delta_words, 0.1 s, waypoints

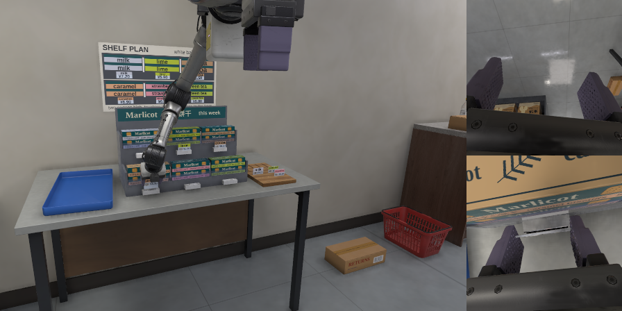R -337 455 1288, -27 77 58, 91 0 42, 59. L 42 -15 464, 0 100 0, -13 0 99, 94. Base. Camera 529, 1 25 97, 100 -3 0

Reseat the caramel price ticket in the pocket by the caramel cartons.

R left 1 down 3 ccw 1 close 4 L down 1 B500500500
